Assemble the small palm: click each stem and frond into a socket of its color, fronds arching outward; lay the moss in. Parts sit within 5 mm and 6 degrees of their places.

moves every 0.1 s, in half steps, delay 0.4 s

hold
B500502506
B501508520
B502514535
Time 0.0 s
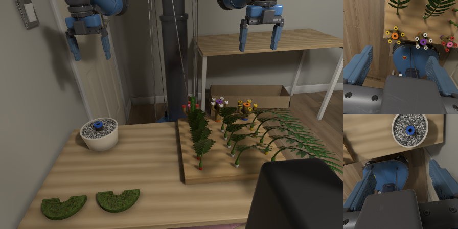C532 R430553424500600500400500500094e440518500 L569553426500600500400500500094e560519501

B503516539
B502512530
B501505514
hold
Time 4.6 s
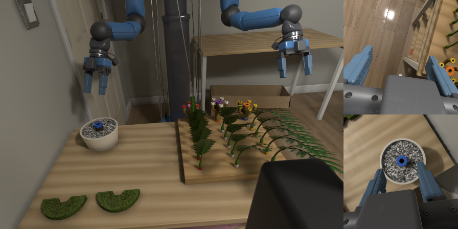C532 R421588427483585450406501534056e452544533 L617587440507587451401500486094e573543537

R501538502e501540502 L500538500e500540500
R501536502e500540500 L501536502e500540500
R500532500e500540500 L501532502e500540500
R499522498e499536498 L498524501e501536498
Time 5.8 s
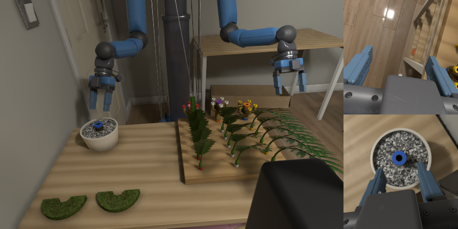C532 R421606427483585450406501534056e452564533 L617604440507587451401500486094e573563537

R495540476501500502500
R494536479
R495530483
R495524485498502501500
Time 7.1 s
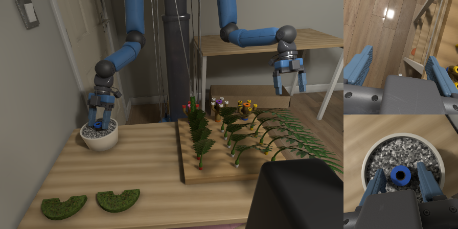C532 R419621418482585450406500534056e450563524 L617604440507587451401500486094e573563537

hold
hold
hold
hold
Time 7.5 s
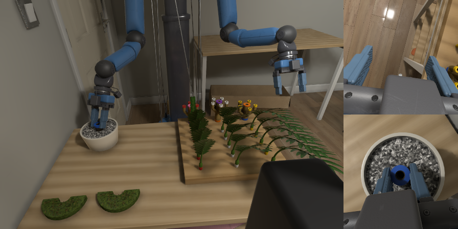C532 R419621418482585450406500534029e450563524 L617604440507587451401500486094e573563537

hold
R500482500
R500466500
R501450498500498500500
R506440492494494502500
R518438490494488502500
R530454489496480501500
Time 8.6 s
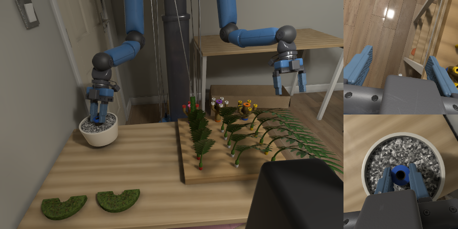C532 R421613417486586451404500528029e450563524 L617604440507587451401500486094e573563537

R549482481498464501500
R547486484498464501500
R543486483498468501500
R538490486498472501500
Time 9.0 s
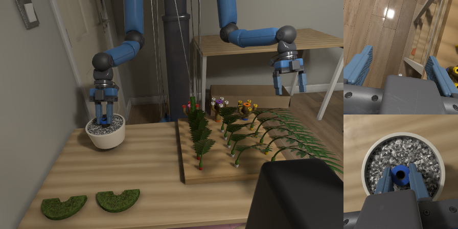C532 R431612411500585448400500501029e450562521 L617604439507587451401500486094e573563537

R524498491498480501500
R512508498498490501500
R505510503
R502510506498500499500
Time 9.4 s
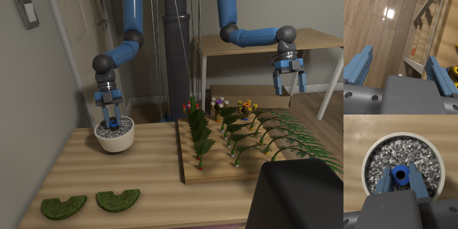C532 R441613406513585450403500475029e449560515 L617604440507587451401500486094e573563537

R500512508
R498508507
R499498504
hold
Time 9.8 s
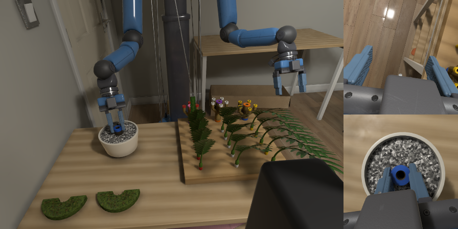C532 R443617405517585450405500468029e449559513 L617604440507587451401500486094e573563537

hold
hold
R499486504
hold
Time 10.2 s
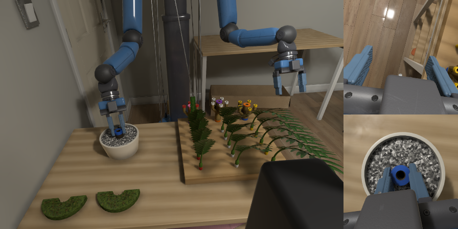C532 R443621405517585450405500468029e449559512 L617604440507587451401500486094e573563537

hold
hold
R501498502500500500527
hold
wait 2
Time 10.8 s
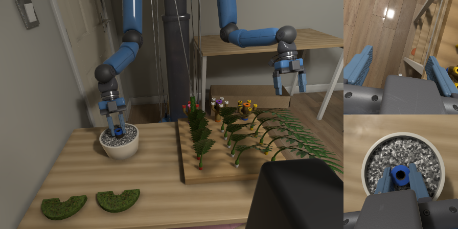C532 R443621405517585450405500468029e449559512 L617604440507587451401500486094e573563537

hold
hold
R501502504
hold
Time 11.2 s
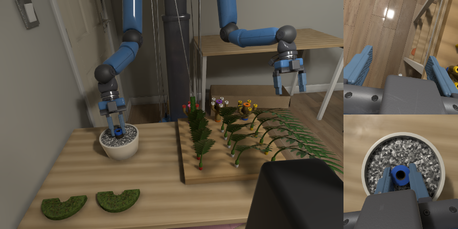C532 R443621405517585450405500468029e449559512 L617604440507587451401500486094e573563537

R499494504
R498476513
R500462521
R506460521498498501500
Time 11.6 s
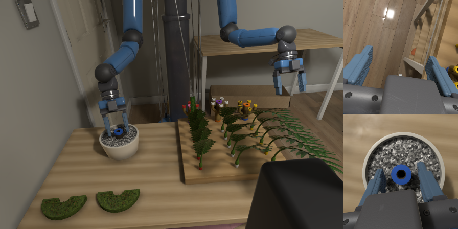C532 R443620405517585450405500468056e449559512 L617604440507587451401500486094e573563537

R523466522498496501538
R552474528500496500500
R576480531502494499500
R592482533500492500500
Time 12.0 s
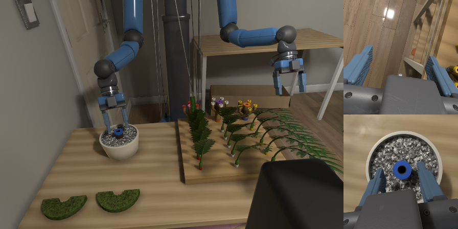C532 R443616407517585450405500468056e449560515 L617604440507587451401500486094e573563537

R598484535500492500500
R599486537500492500500
R598488535499492498500
R600488534499492498500
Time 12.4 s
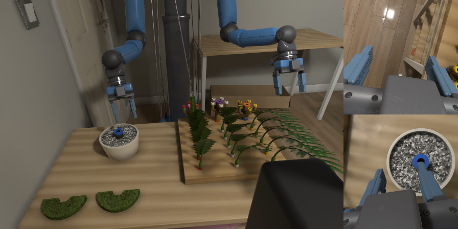C532 R454610413518585451407500465056e453562522 L617604440507587451401500486094e573563537

R600488534502492499500
R600488532502492499500
R600488532499492498500
R600486534499492498500
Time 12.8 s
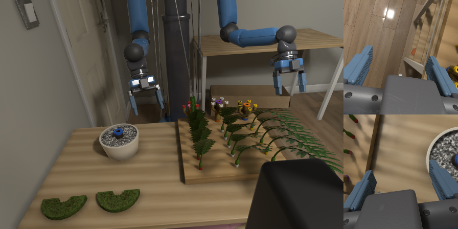C532 R475606421521585451409499459094e456564529 L617604440507587451401500486094e573563537

R600486534500492500500
R600486532500492500500
R600486534502492499500
R598484535501492498500
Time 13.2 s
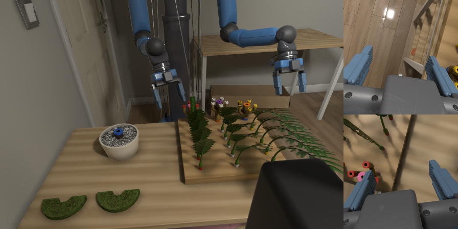C532 R498604428524585453411499454094e459564532 L617604440507587451401500486094e573563537

R600486532499492498500
R602488532500492500500
R601494530500490500500
R599506524500490500500
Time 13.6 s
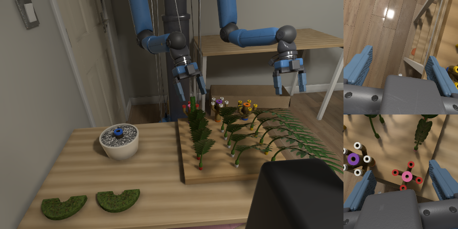C532 R520601436526585454414499449094e463564530 L617604440507587451401500486094e573563537

R600518520500492500500
R596528513499492498500
R585534505501492498500
R563534502502494499500
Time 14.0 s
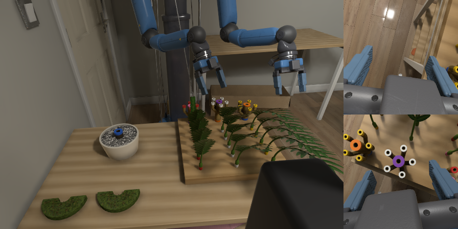C532 R542599443529585456417499444094e471562526 L617604440507587451401500486094e573563537

R539526498500496500500
R516512499
hold
hold
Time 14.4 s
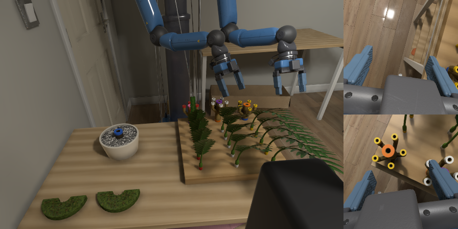C532 R563605446532585458421499439094e482558521 L617604440507587451401500486094e573563537

R498500499
R501506496
R507522489
R512534486
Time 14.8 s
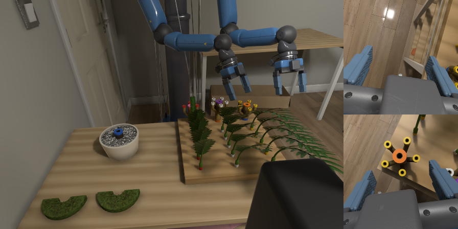C532 R569608446532585458422499438094e486556519 L617604440507587451401500486094e573563537

R514536483
R514532485
R512528486
R509524489
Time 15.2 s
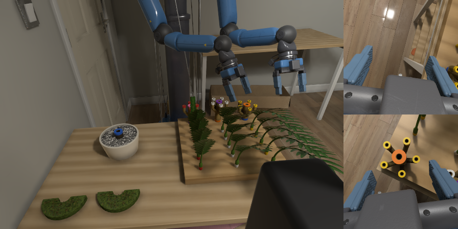C532 R569610445532585459422499438094e487555518 L617604440507587451401500486094e573563537

R508520491
R505514494
hold
R500502500
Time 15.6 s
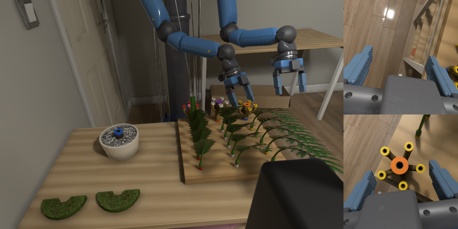C532 R572618441532585458422499438094e492552514 L617604440507587451401500486094e573563537

R500500500500498500460
R500498500500498500460
R500498500500500500460
hold
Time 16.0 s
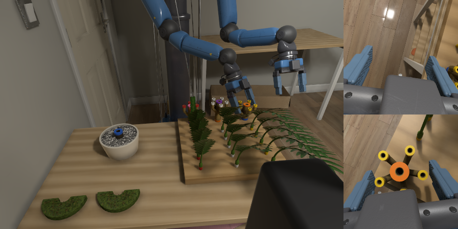C532 R573621440532585458422499438094e494550512 L617604440507587451401500486094e573563537

R501500502500500500460
R501500502500500500490
R498500501500500500490
R498500501500500500490
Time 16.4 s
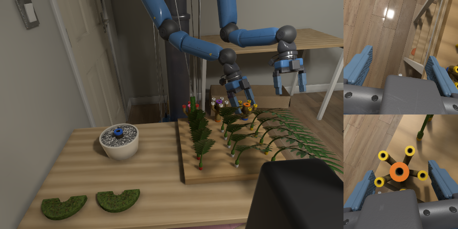C532 R573621440533585459422499437084e494550512 L617604440507587451401500486094e573563537

hold
hold
hold
hold
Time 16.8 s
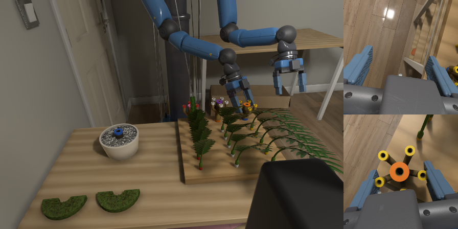C532 R573621440533585459422499437077e494550512 L617604440507587451401500486094e573563537

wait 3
R498502501
hold
hold
R498480501
R498458501
R498444501
R496442499499500498500
R483442491497498497500
R466442483495494497500
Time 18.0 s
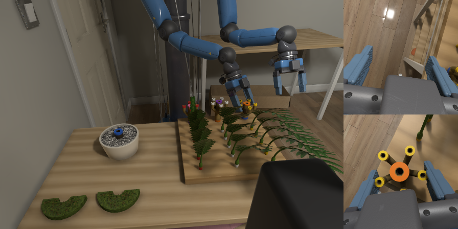C532 R573618440533585459422500437077e493551513 L617604440507587451401500486094e573563537

R448438474494490494500
R432436468491488492500
R422440470492488494500
R417446473494488494500
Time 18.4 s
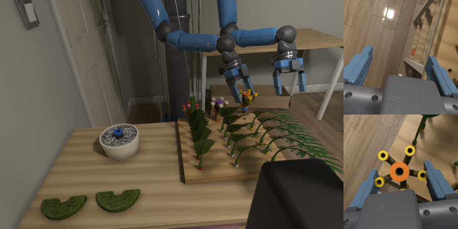C532 R570606439534584458423500436077e490553514 L617604440507587451401500486094e573563537

R409454477494486494500
R404462481494486495500
R402474486494488495500
R399486491497488497500
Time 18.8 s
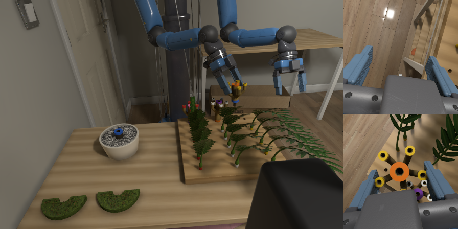C532 R555592432542580457429500430077e479558517 L617604440507587451401500486094e573563537

R396496496498488499500
R395504499500486500500
R395510499500488500500
R396512496501488502500
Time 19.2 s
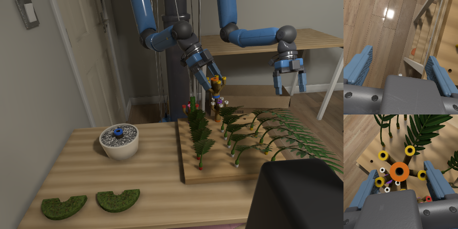C532 R533585429550576459437500423077e469561520 L617604440507587451401500486094e573563537

R396516496501488504500
R397516492501488504500
R396514488503488503500
R396512481504486505500
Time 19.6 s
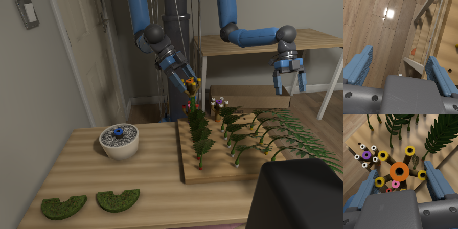C532 R510586428554576464445500417077e460563524 L617604440507587451401500486094e573563537

R398512475502486506500
R399510470502486506500
R398508468502486508500
R400508466502488508500
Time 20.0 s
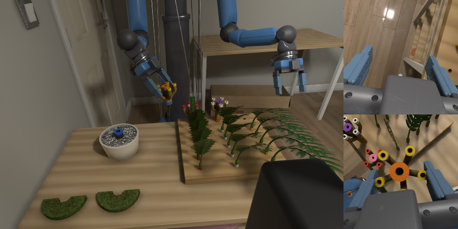C532 R487589426556577470453500412077e456563522 L617604440507587451401500486094e573563537

R400508466502488508500
R402510465502486508500
R402512465502486508500
R407514470502488508500
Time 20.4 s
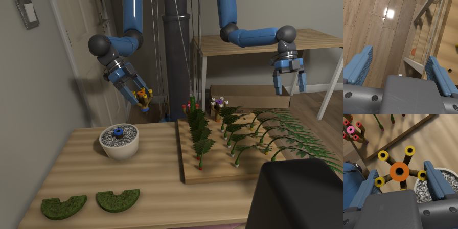C532 R464592420555580478464499407077e449559511 L617604440507587451401500486094e573563537

R424514477500490508500
R445510483500492506500
R472506492
R491500499
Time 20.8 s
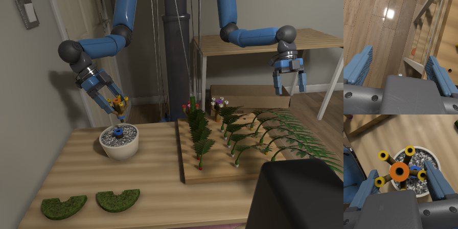C532 R443594412554583485474500404077e439551497 L617604440507587451401500486094e573563537

hold
hold
hold
hold
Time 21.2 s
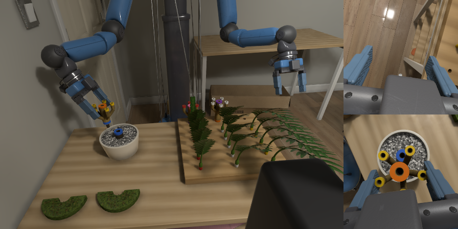C532 R433597409552585488479499402077e433544490 L617604440507587451401500486094e573563537

R519504494
R538506488
R540506488
R533506490
R523504493
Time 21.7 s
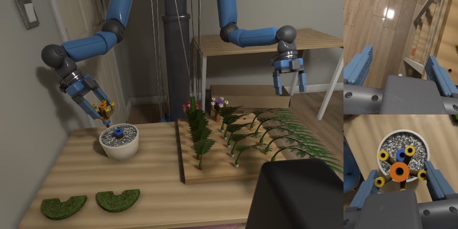C532 R433596409551585488478499402077e433544490 L617604440507587451401500486094e573563537

R513504496
R506510498
R502518499
R500522500
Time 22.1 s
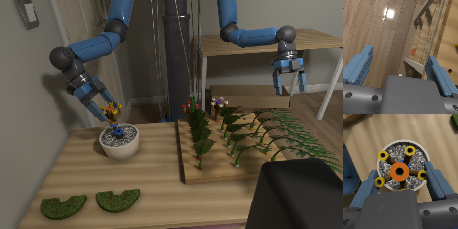C532 R440598406551585488478499402077e436545489 L617604440507587451401500486094e573563537

R498524501
R498526501
R500526500
R500530500
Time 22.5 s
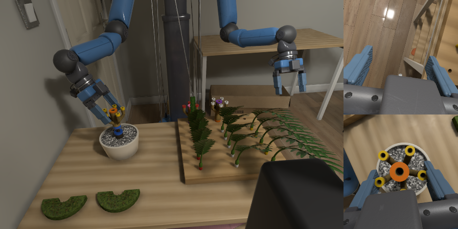C532 R442601406552585488478499402077e437545489 L617604440507587451401500486094e573563537

R500540500
R500546500501500502500
R500552500
R500554500
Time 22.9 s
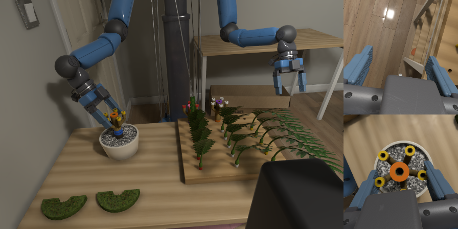C532 R442604406552585488479499402077e437543487 L617604440507587451401500486094e573563537

R500552500
R500540500
R500526500
R500512500
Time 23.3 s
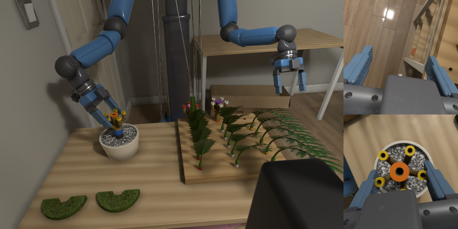C532 R442605406552584488479499402077e436542486 L618604441507586450401500486094e573562537

R500500500
hold
hold
hold
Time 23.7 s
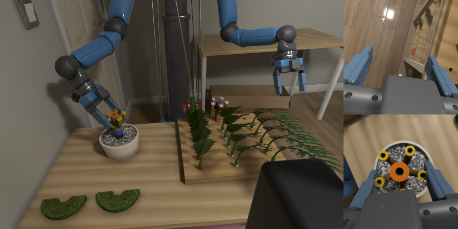C532 R442605406552585488479499402077e436543487 L617604441507587451401500486094e573563537

hold
hold
R500502500501500502517
hold
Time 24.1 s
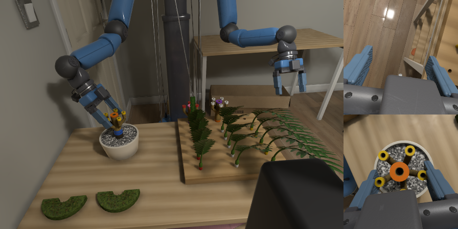C532 R442605406552585488479499402077e437544488 L617604440507587451401500486094e573563537

hold
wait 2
R500500500
R492488502
R483468505
